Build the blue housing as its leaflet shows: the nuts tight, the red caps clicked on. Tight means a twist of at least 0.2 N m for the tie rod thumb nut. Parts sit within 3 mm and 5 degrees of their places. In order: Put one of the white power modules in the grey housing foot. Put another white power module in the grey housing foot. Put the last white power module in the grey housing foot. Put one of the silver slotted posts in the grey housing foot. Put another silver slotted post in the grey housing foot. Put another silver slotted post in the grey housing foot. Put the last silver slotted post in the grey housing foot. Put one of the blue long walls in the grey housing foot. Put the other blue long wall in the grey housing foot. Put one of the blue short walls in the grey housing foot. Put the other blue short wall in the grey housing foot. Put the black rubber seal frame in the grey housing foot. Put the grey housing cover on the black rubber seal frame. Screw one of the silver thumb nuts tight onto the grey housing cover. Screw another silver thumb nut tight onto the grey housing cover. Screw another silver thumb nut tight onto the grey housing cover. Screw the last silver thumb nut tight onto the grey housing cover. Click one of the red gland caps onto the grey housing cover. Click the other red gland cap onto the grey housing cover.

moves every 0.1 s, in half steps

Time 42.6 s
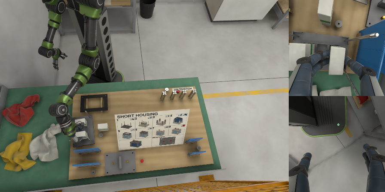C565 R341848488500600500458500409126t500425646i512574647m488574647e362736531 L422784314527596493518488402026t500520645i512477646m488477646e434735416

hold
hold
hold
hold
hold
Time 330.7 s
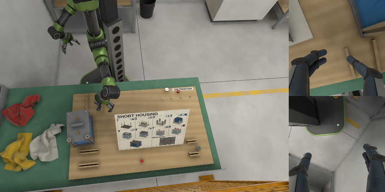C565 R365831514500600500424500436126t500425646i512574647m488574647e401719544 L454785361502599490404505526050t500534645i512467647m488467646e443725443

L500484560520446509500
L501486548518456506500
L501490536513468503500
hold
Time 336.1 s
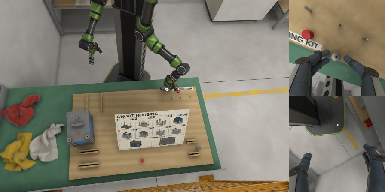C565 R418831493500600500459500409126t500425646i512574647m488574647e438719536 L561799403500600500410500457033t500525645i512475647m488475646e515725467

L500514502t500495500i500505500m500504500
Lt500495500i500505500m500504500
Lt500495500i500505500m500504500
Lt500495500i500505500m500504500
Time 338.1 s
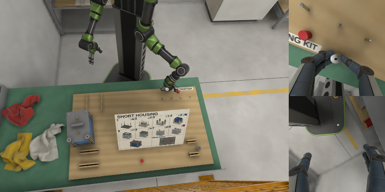C565 R418831493500600500459500409126t500425646i512574647m488574647e438719536 L561800403500600500410500457015t500516645i512484646m488483646e515725467

L488432495
L464408480500502500500
L436406466500504500500
L411414455500506502500
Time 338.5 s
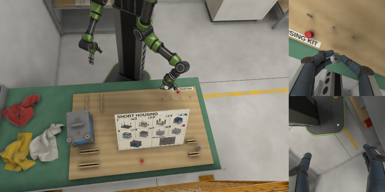C565 R418831493500600500459500409126t500425646i512574647m488574647e438719536 L556787400500600500409500458015t500516645i512484646m488483646e513724470

L402422450
L395430449500504502500
L391434450500504502500
L388436453
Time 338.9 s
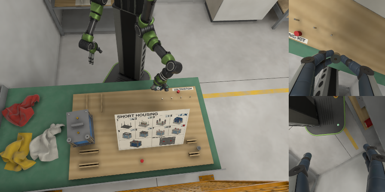C565 R418831493500600500459500409126t500425646i512574647m488574647e438719536 L539775391500600501408501460015t500516645i512484646m488483646e516724474

L386436455
L385436458
L385436458
L385436458499502502500
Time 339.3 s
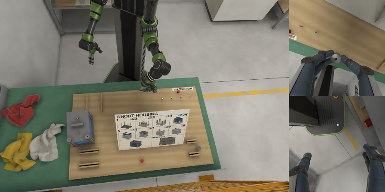C565 R418831493500600500459500409126t500425646i512574647m488574647e438719536 L519764384500600501408501461015t500516645i512484646m488483646e522724473

L385436458
L385436458
L385438458498500500500
L385436458
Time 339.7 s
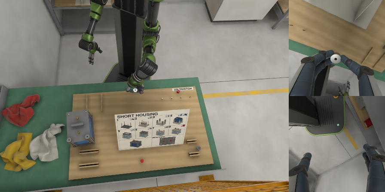C565 R418831493500600500459500409126t500425646i512574647m488574647e438719536 L500753376500600501408501462015t500516645i512484646m488483646e525725463

L385436458
L385436460
L385436460499502502500
L385436460
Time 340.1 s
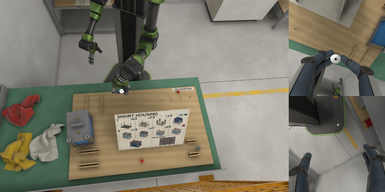C565 R418831493500600500459500409126t500425646i512574647m488574647e438719536 L480742369501600500408501462015t500516645i512484646m488483646e521725448

L385436460
L386436462
L386436462
L386436462
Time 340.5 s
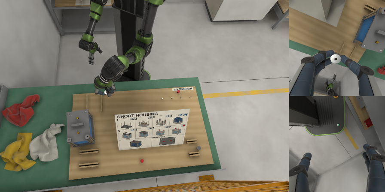C565 R418831493500600500459500409126t500425646i512574647m488574647e438719536 L462733362500600500407500462015t500516645i512484646m488483646e510721433

L388436461t500491497m500508497
L388434461
L388434461500502502500
L388434461
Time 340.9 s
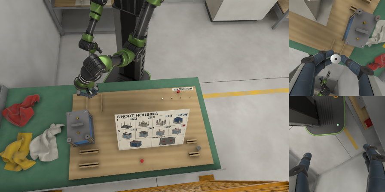C565 R418831493500600500459500409126t500425646i512574647m488574647e438719536 L440721354500600500407500463015t500516645i512484646m488483646e497713420

L388434461
L388436461
L390436463
L399442466
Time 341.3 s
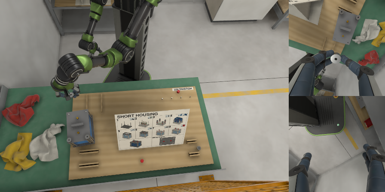C565 R418831493500600500459500409126t500425646i512574647m488574647e438719536 L420710347500600501407501463015t500516645i512484646m488483646e483700409

L411446470498502500500
L426456475
L443464479
L466476488499500502500
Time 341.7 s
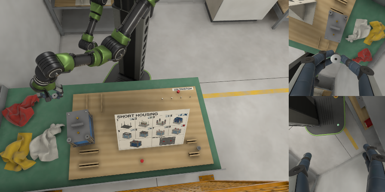C565 R418831493500600500459500409126t500425646i512574647m488574647e438719536 L406702342501600501407501464015t500516645i512484646m488483646e473688403

hold
L498494500
hold
hold
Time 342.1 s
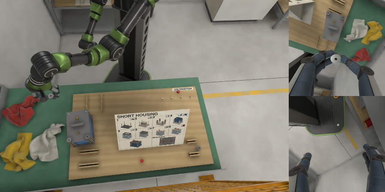C565 R418831493500600500459500409126t500425646i512574647m488574647e439719536 L404701341500600500407500464015t500516645i512484646m488483646e472687403

hold
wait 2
L505498503
hold
hold
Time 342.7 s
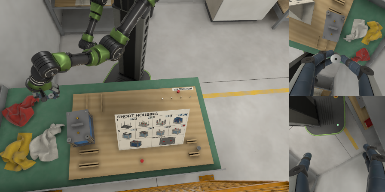C565 R418831493500600500459500409126t500425646i512574647m488574647e439719536 L404701341500600500407500464015t500516645i512484646m488483646e472687403

hold
hold
R502502501 L502500501
R502510501e500510498 L502508501e500508498
R500522500e500524498 L502520501e500522498
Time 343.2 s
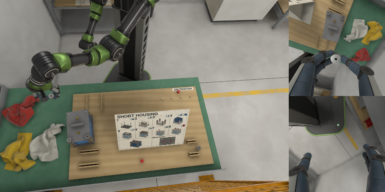C565 R418832493500600500459500409126t500425646i512574647m488574647e438719536 L404702341500600500407500464015t500516645i512484646m488483646e472687403

R500534500e500538500 L502534501e500536498
R500546500e500548498 L502546501e500546500
R502556501e497552495 L502556501e500552502
R502562501e496554493 L502562501e502556501
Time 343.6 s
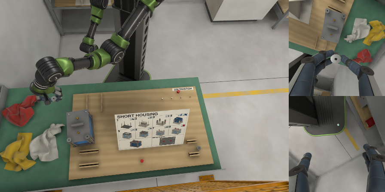C565 R418840493500600500459500409126t500425646i512574647m488574647e438726536 L404710341500600500407500464015t500516645i512484646m488483646e472695403

R502558501e497554495 L502558501e500554502
R500554502e500554498 L502552501e500552500
R500552502e500554500 L502548501e500552498
R500552502e500554500 L502550501e500552498
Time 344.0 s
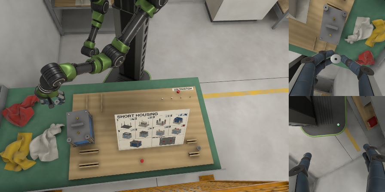C565 R418850493500600500459500409126t500425646i512574647m488574647e438735535 L404720341500600500407500464015t500516645i512484646m488483646e473704403

R502552501e500554500 L502552501e500552500
R502552501e498554499 L502552501e500552500
R502554501e498554499 L502552501e500552500
R500550500e500552500 L502548501e500552500
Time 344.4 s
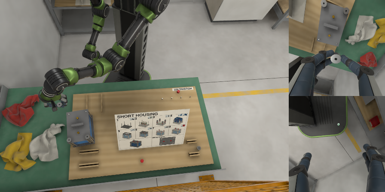C565 R418859493500600500459500409126t500425646i512574647m488574647e438745535 L404729341500600500407500464015t500516645i512484646m488483646e473713403

R500550500e500552500 L503548503e500550498
R500550500e500552498 L503550503e500552500
R502552501e500552498 L502550501e500550500
R502550501e500552498 L502550501e500550500
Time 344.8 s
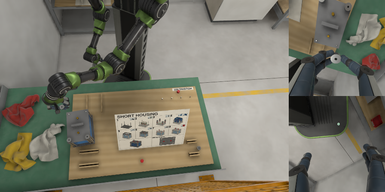C565 R418868493500600500459500409126t500425646i512574647m488574647e438754535 L404738341500600500407500464015t500516645i512484646m488483646e473722403

R502548501e500550500 L502548501e500548498
R500548500e500550500 L502546501e500548498
R500548500e500550500 L502546501e498548499
R500544500e501550504 L502542501e497546497
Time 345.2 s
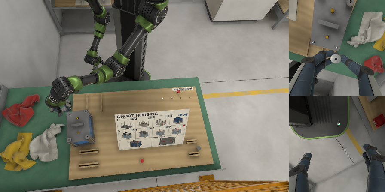C565 R418877493500600500459500409126t500425646i512574647m488574647e438762535 L404747341500600500407500464015t500516645i512484646m488483646e473731403

R502534501e504544507 L502532501e497540497
R502520501e501530506 L502518501e497526497
hold
hold
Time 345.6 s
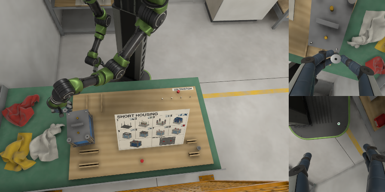C565 R418880493500600500459500409126t500425646i512574647m488574647e439768537 L404750341500600500407500464015t500516645i512484646m488483646e472736403

hold
L497502505
L494506508
L494514510
L498520507
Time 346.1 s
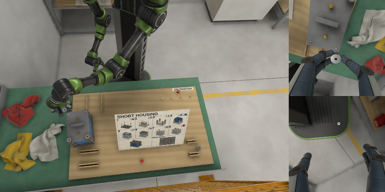C565 R418880493500600500459500409126t500425646i512574647m488574647e438768536 L403751342500600500407500464015t500516645i512484646m488483646e472737403

L501522504
L502518501
L502514501
L502510501
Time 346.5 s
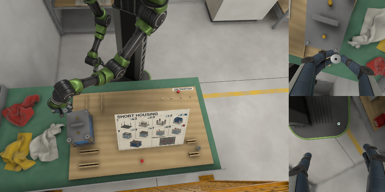C565 R418880493500600500459500409126t500425646i512574647m488574647e438768536 L403755342500600500407500464015t500516645i512484646m488483646e473738404

hold
L502502501
L502500501
hold
hold
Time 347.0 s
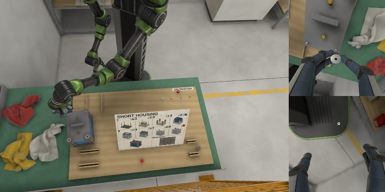C565 R418880493500600500459500409126t500425646i512574647m488574647e438768536 L403756342500600500407500464015t500516645i512484646m488483646e473739404

hold
L502514501
L504528501
L505540503
L504536501
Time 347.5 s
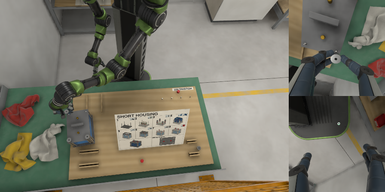C565 R418880493500600500459500409126t500425646i512574647m488574647e438768536 L403759342500600500407500464015t500516645i512484646m488483646e474740405

L502530501
L502520501
L500512502
L500508502t500491497i500510496
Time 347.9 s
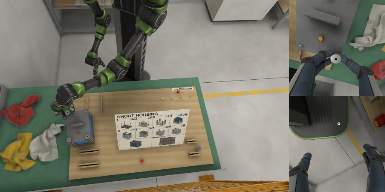C565 R418880493500600500459500409126t500425646i512574647m488574647e438768536 L403764342500600500407500464015t500516645i512484646m488483646e475742406

L500506502
L502506501
L502506501
L502506501
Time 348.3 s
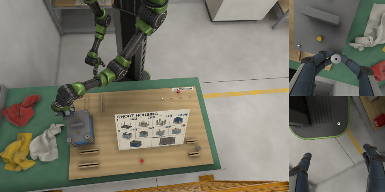C565 R418880493500600500459500409126t500425646i512574647m488574647e438768536 L403765342500600500407500464015t500516645i512485646m488483646e475742407

hold
L502502501
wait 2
L502500501t500495499i500504499m500504499
L500498502t500501500i500501500m500501500
L494498499t500501500i500499500m500498500
L488498493t500503500i500497500m500497500
